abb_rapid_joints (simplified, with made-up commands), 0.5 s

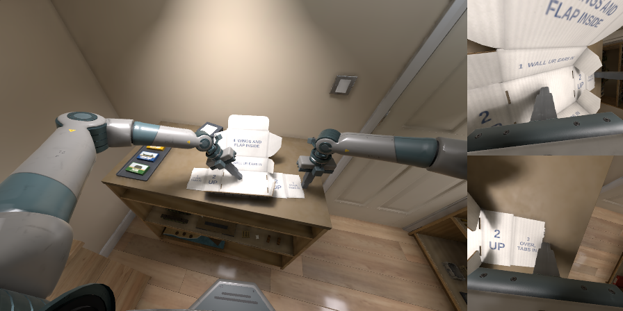R joints 87 47 -106 106 -97 73 -120, 575 -277 14, 0 -1 -100, 0 -100 1, 0. L joints 85 34 -109 99 -77 37 -126, 595 24 16, 1 -58 -81, -1 -81 58, 0. Torso joints 745. Base. Camera 134 7 614, 71 7 -70, 10 -100 0
T_ROB_R: MoveAbsJ [87.3,47.5,-106.4,105.7,-97.4,73.1,-120.4], v10, fine, tool0;
T_ROB_R: g_MoveTo 0.0;
T_ROB_L: MoveAbsJ [84.6,33.5,-109.4,98.6,-77.2,36.9,-126.2], v10, fine, tool0;
T_ROB_L: g_MoveTo 0.0;
Set_torso [745.5];
Set_base [0.0,0.0,0.0];

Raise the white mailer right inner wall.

T_ROB_R: MoveAbsJ [87.0,53.8,-101.2,105.3,-85.0,65.4,-131.0], v80, fine, tool0;
T_ROB_L: MoveAbsJ [83.9,32.8,-109.9,97.9,-77.5,36.7,-126.2], v20, fine, tool0;
T_ROB_L: g_MoveTo 0.3;
Set_torso [744.4];
Set_base [0.1,0.1,0.0];
